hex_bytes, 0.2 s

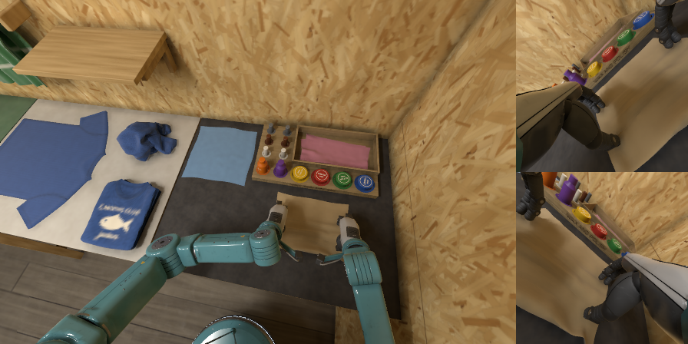R 214 763 177, 2 100 7, 26 -7 96, 61, tips 15 9 124, 21 85 125, 4 84 125. L 25 763 219, 2 100 7, -23 7 -97, 60, tips 15 -9 124, 21 -85 125, 4 -84 126. Base. Camera 781, -5 88 48, 100 6 0

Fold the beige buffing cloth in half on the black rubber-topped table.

80281B80E80080080060D8008008008008008008008008008017E680D8008008005E9800800800800800800800800800800800800
